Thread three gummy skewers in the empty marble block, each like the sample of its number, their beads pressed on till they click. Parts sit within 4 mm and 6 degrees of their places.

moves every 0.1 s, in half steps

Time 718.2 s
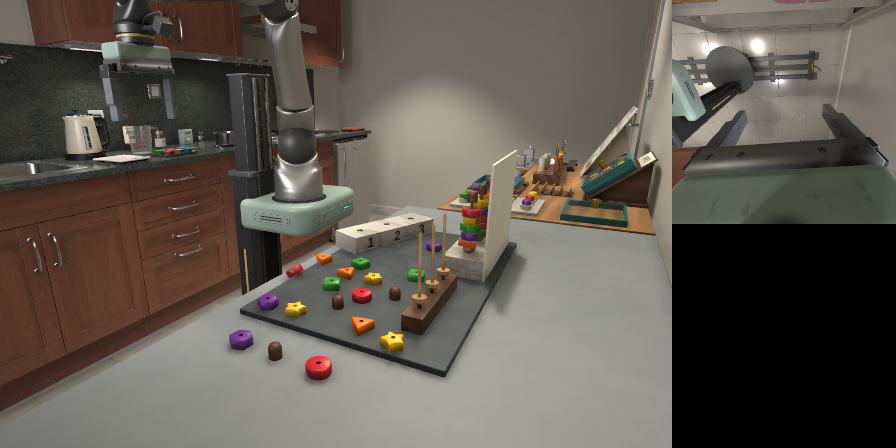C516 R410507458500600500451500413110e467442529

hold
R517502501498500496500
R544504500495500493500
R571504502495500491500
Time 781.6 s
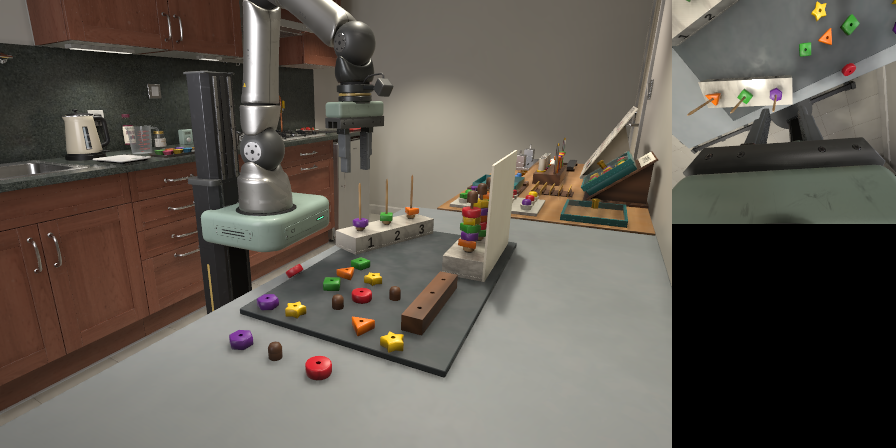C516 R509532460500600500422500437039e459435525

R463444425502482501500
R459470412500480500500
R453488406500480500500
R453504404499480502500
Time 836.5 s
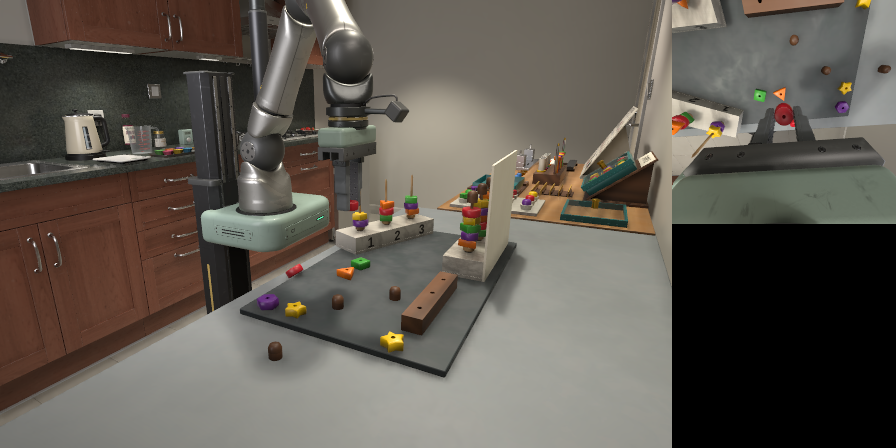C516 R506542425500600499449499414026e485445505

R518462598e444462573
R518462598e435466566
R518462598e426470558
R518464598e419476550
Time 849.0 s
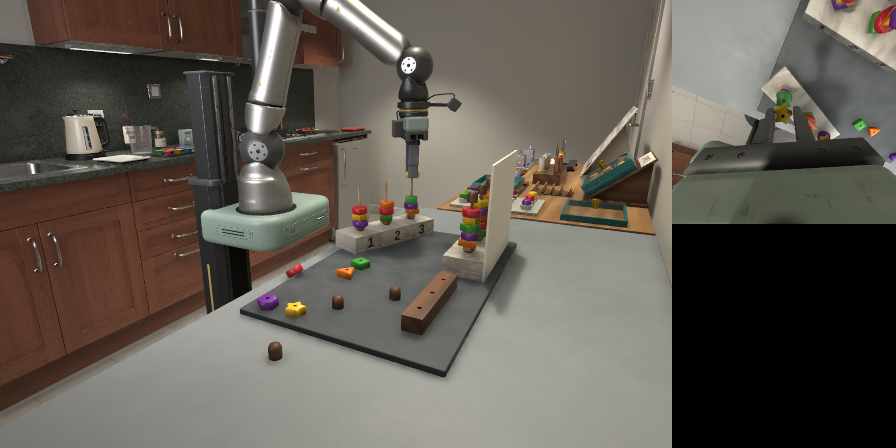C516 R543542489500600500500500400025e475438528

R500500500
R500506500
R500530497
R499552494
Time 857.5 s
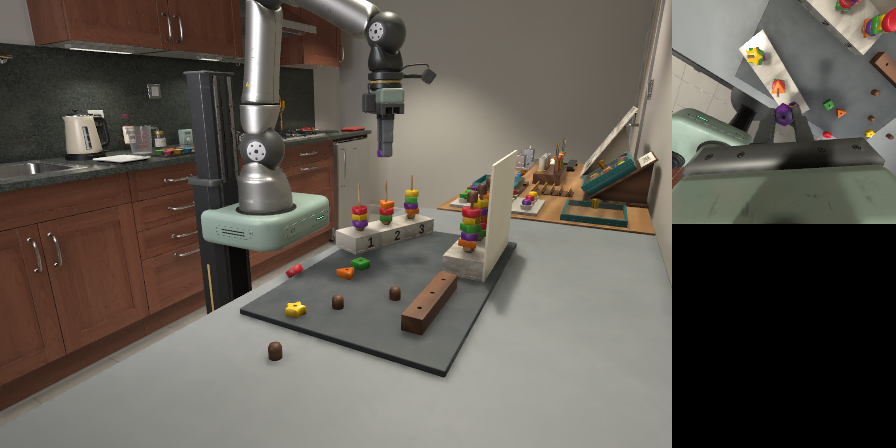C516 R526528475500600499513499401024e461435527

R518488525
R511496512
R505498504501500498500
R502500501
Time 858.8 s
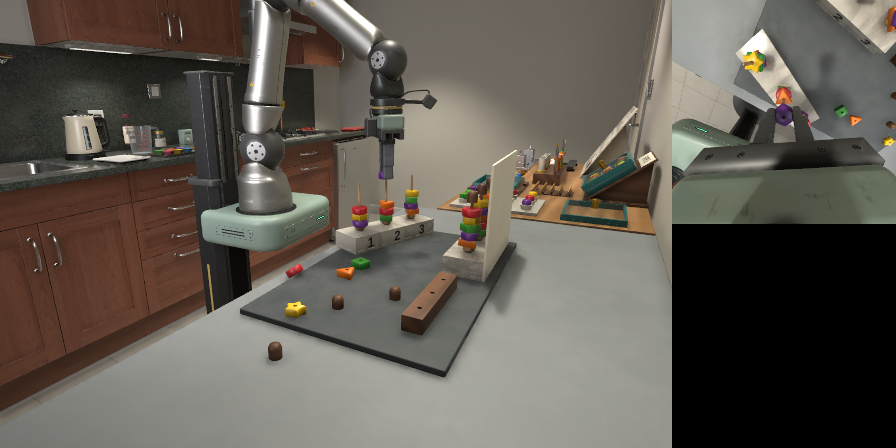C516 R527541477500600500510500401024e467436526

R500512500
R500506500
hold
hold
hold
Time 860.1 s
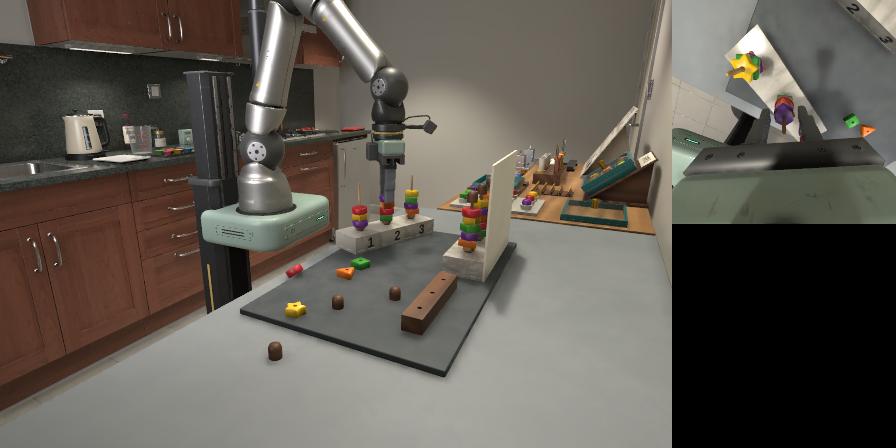C516 R528553477499600500509500400039e476438525

hold
hold
hold
R500484500
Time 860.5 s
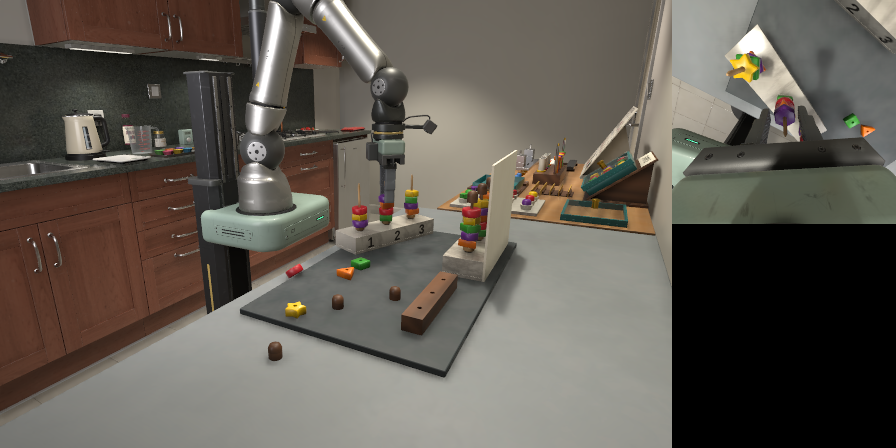C516 R528553477499600500509500400039e476438525

R501468498
R498452496
R496446492
R491448482
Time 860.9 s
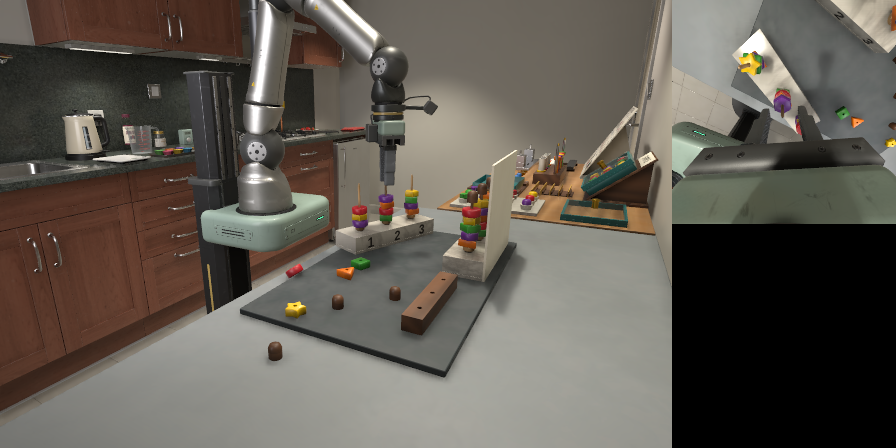C516 R527542476500600500509500400039e469437526

R487458469
R482480456500502500500
R480502449500508500500
R479518447500520500500
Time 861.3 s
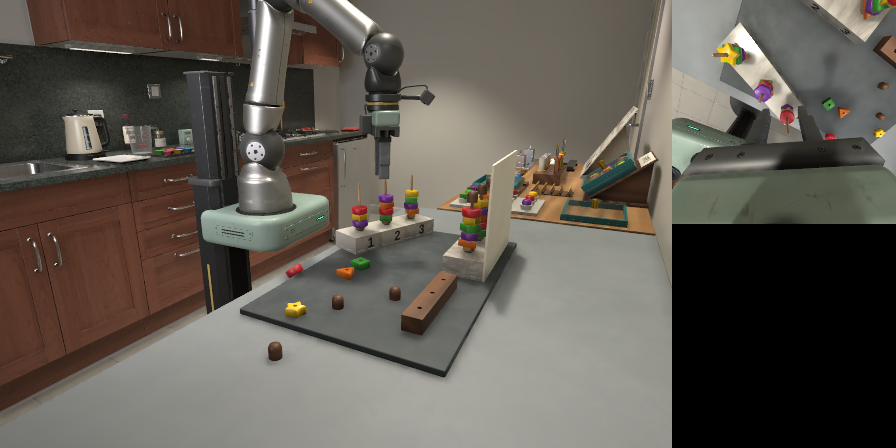C516 R523539466500600500505500400039e469437525

R478526448500532500500
R478532451500536500500
R481534453498536499500
R483536455498538499500
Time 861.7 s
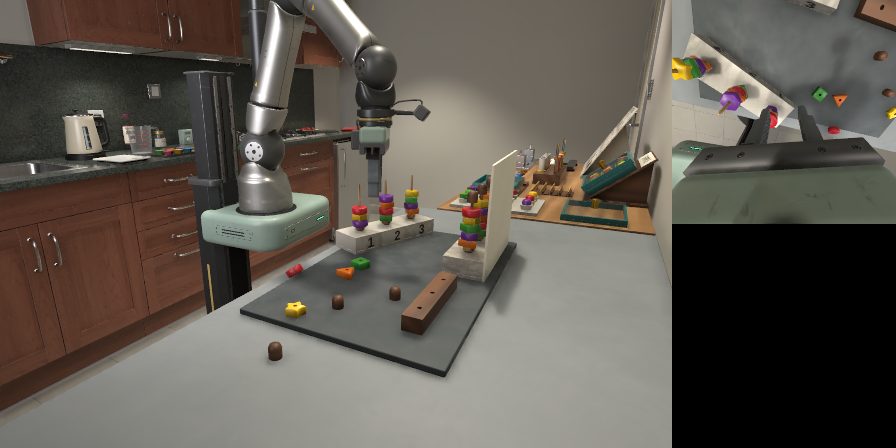C516 R519546455500600500478500403039e476439521

R480536455500538500500
R482538456500536500500
R483540458500536500500
R482542459500538500500e547524474
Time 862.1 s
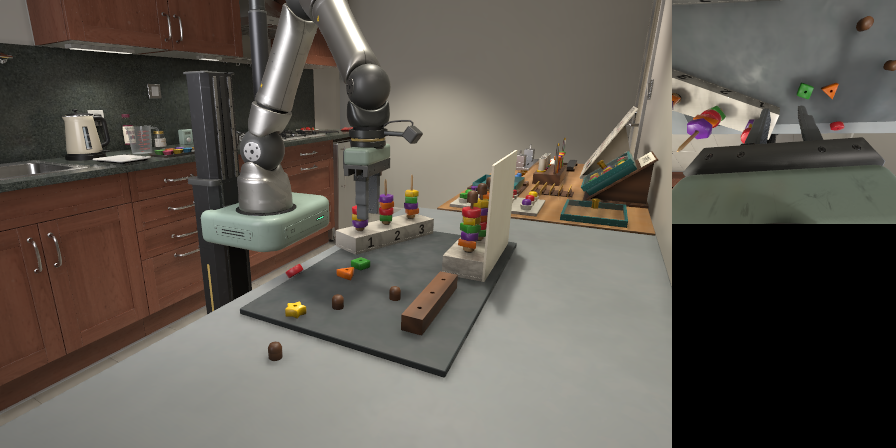C516 R515555446500600500451500413039e485443515

R483544460500538500500
R485544462498536499500
R485544464500534500500
R489538475499532502500
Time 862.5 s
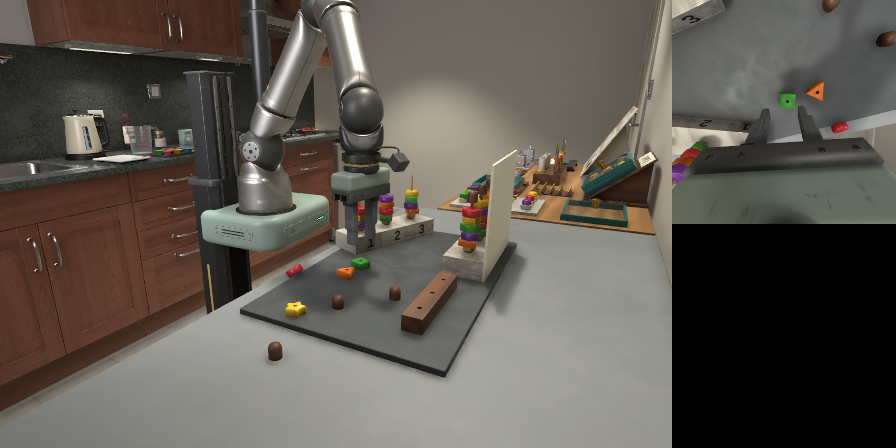C516 R511564438500600500429500430039e495449508

R495528488499526502500
R498516496500514500500
R500508497
hold
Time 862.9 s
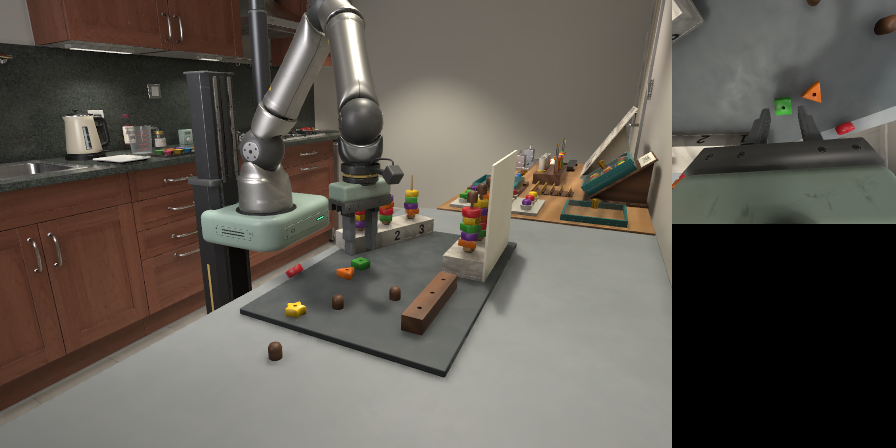C516 R511568436500600500423500436039e498452505

hold
hold
R500516503
R500532503
R500534500
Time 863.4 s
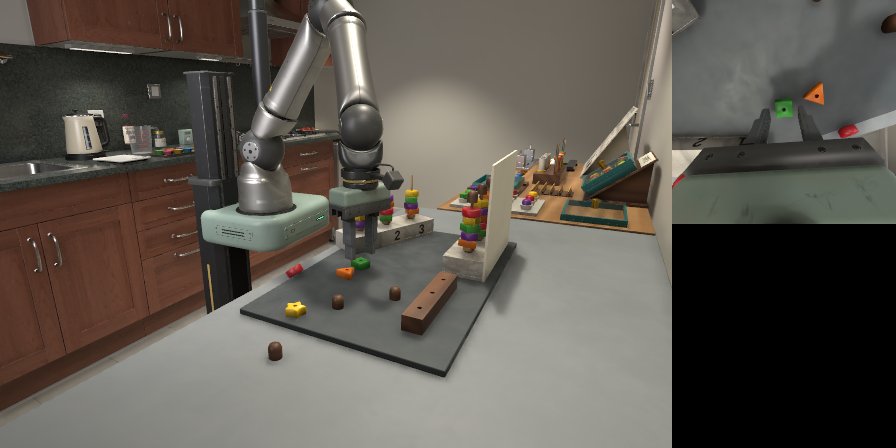C516 R511571437500600500423500436039e499453504

R500526500498500499497
R500516500498500499496
R500508500500500500497
hold
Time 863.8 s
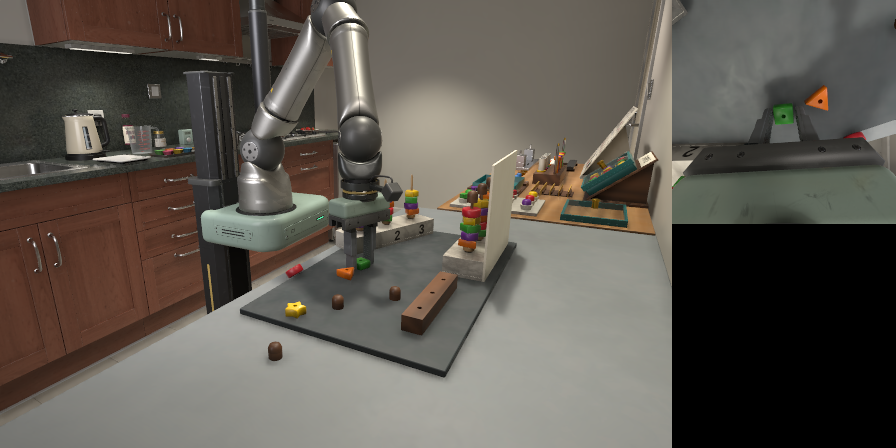C516 R511575437500600500423500436033e500454502

R500500500500500500497
hold
R500500500500500500497
hold
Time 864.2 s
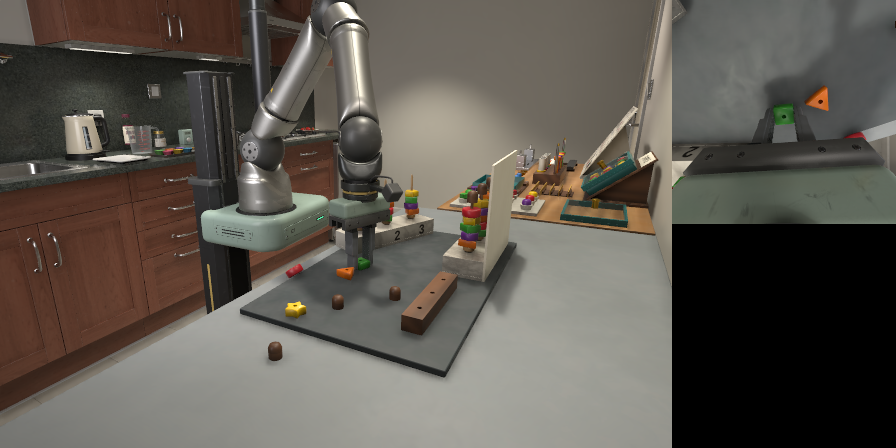C516 R511575437500600500423500436027e500454502

R500500500500500500497
hold
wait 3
R501476506500494500497
R501450511500486500500
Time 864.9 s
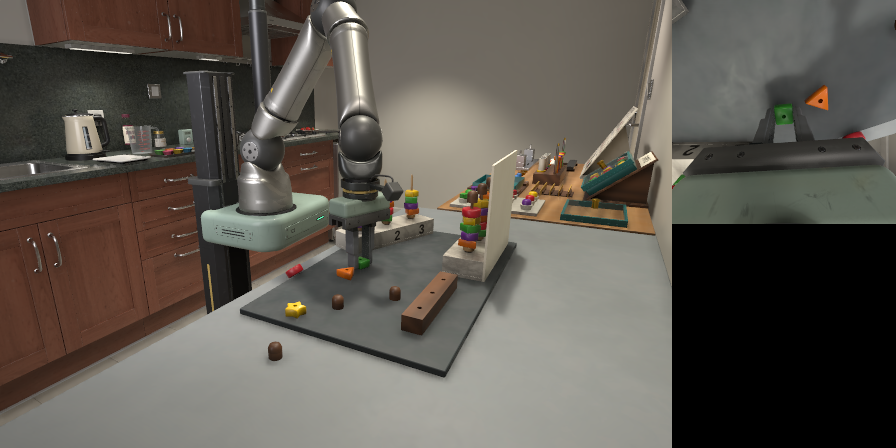C516 R511573437500600500424500435024e499453503

R502428525500476500500
R502418538500468500500
R502416548500464500500
R503420552502462501500
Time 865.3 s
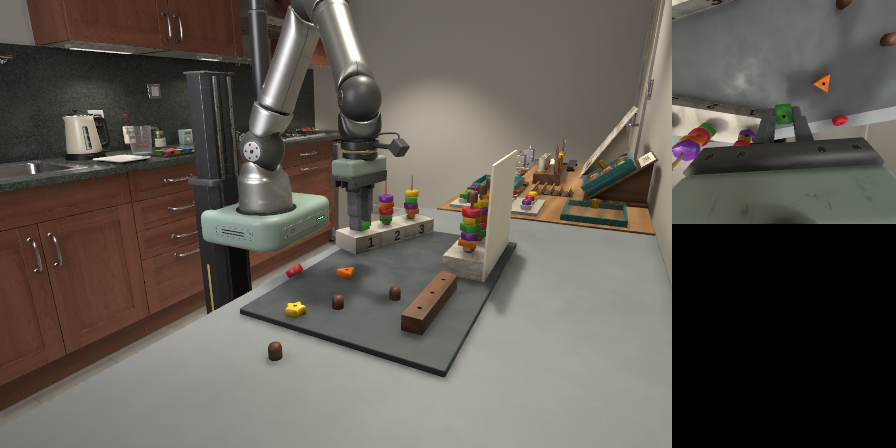C516 R511556445500600499440500420023e487444514

R507422555502462501500
R504422558500464500497
R504424561500464500496
R504430561502464501508
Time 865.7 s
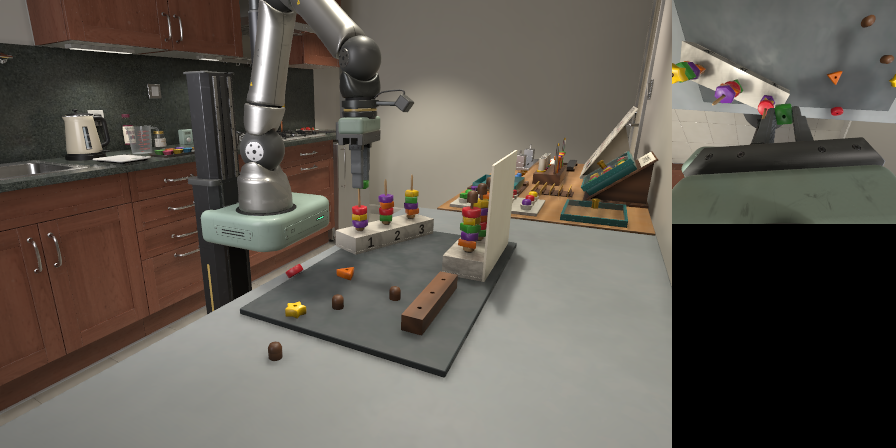C516 R513539458500600499466499406022e467437523

R504444548502468501508
R502462533501474498500
R502480520501486498500
R502490510
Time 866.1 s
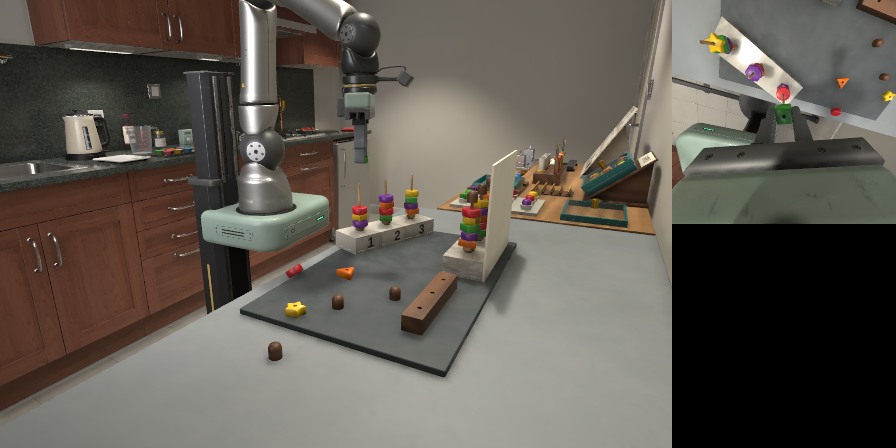C516 R513530466501600500484500401022e456435526

R502496504
hold
hold
hold
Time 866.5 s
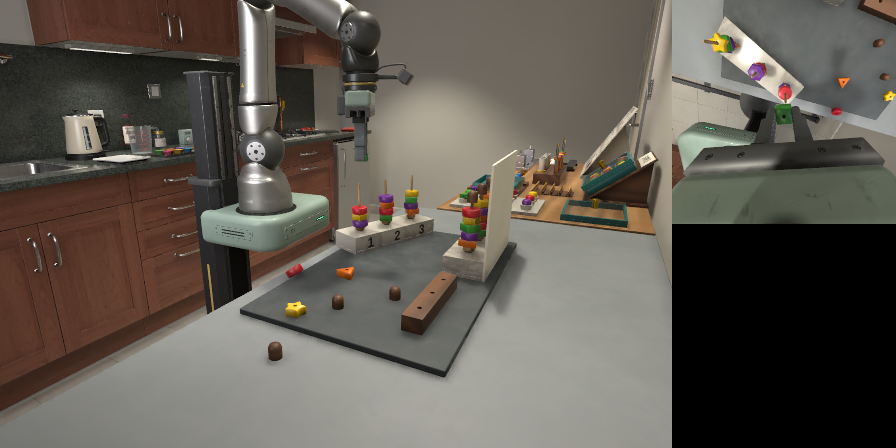C516 R513529466501600500484500401022e455435526

R494526498
R490550497500500503500
R494552498
R498538499
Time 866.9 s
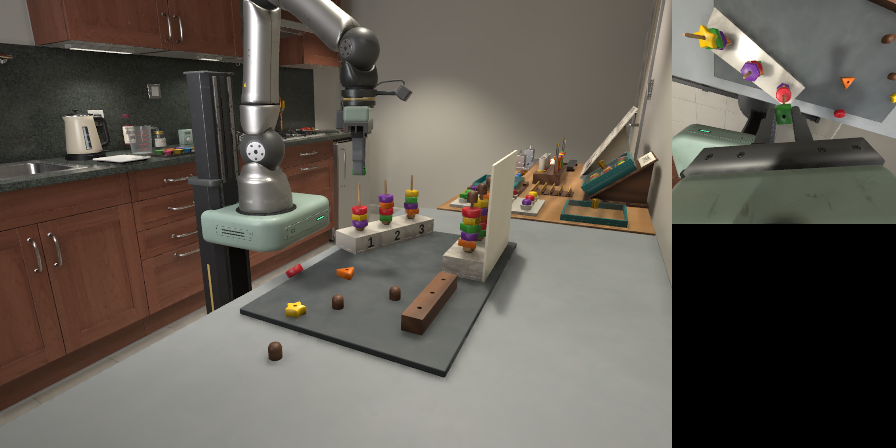C516 R512537466499600500484500401022e460435526

R498528499
R500520500
R499512502
R500506500
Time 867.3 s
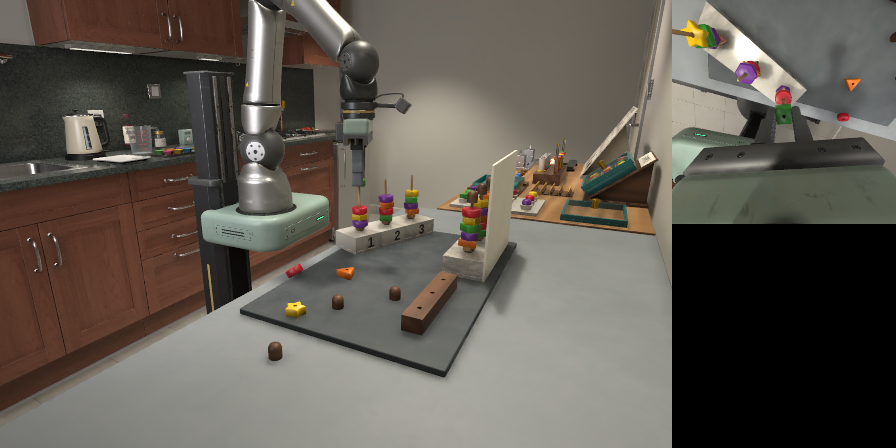C516 R512542466499600500484500401022e463436525

hold
hold
hold
R502530501498500499500
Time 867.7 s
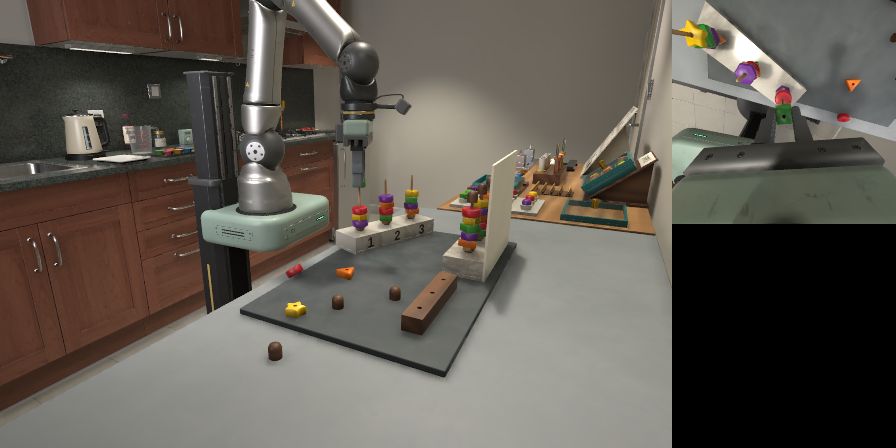C516 R512542466499600500484500401022e463436525

R503556503
R503550503
R500530503
R499516502
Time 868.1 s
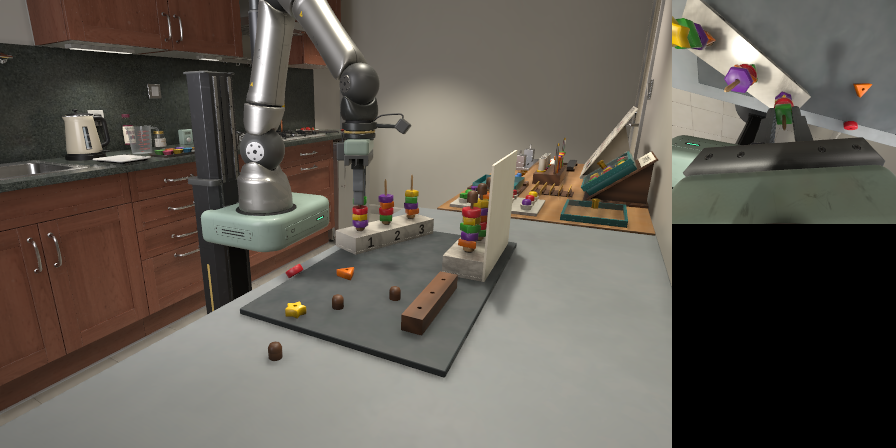C516 R512552466500600500484500401022e470437523

R500508500500498500515
hold
hold
hold
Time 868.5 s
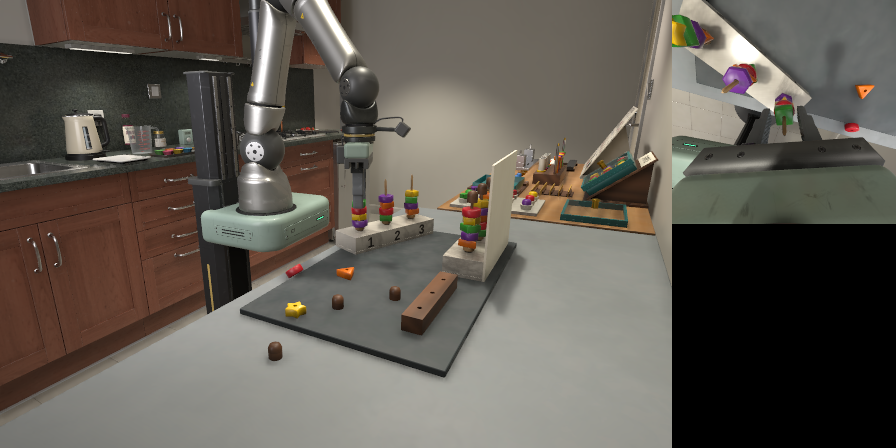C516 R512553466500600500485500401037e471437523

hold
hold
R500486500
R500472500
R498460499
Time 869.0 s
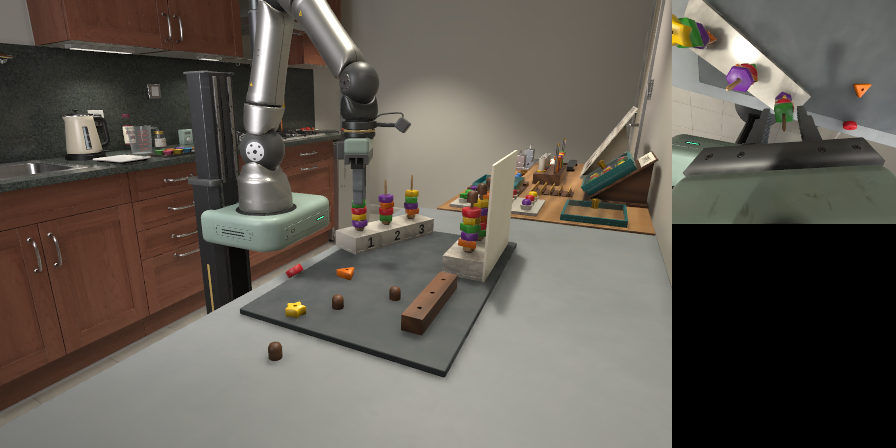C516 R512550466500600500485500401037e468437524

R497454497
R489452494
R482456488
R473470480
